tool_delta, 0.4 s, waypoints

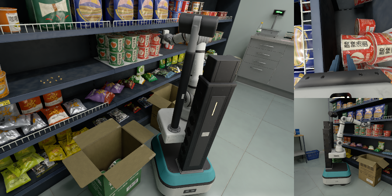R 139 282 1617, -45 -2 89, -1 100 1, 22. Base. Camera 1330, 4 52 85, 100 -8 0

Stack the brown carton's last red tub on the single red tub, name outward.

R514497488505485500500 B500500500
